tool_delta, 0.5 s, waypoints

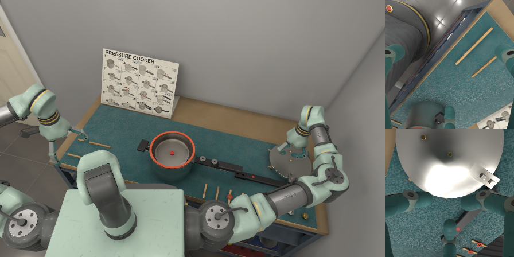R 488 847 600, -1 100 -1, -21 -1 -98, 39, tips 0 -33 135, 21 12 132, -21 13 133. L -424 749 518, 0 100 0, -84 0 55, 130, tips 0 73 147, 63 -36 147, -63 -37 147. Base. Camera 976, 5 76 64, 100 -7 0

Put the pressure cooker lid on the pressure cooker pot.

R547471512501501485484t500508497i495497498m505497498 L500500500500500500501i500500500m500500500 B500500500
